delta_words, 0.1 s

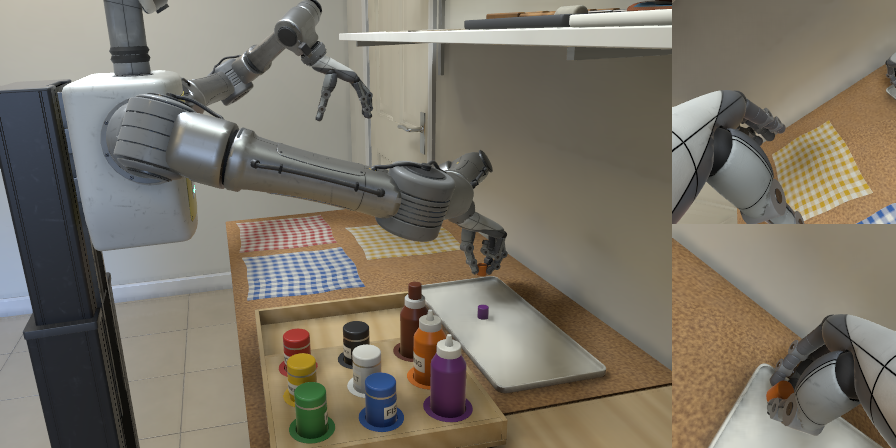R 303 514 1198, -1 100 0, 97 1 26, 12, tips 16 37 134, 25 66 135, 6 65 135, -11 45 61. L 11 196 1438, 0 100 0, -97 0 -26, 104, tips 9 10 133, 25 -112 135, 7 -113 135, -11 -113 131. Base. Camera 568, -1 32 95, 100 4 0

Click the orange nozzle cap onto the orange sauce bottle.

R left 5 up 34 near 11 tipaway 0 close 12t501517494i498490497m500491496r500501499 L right 0 B500500500
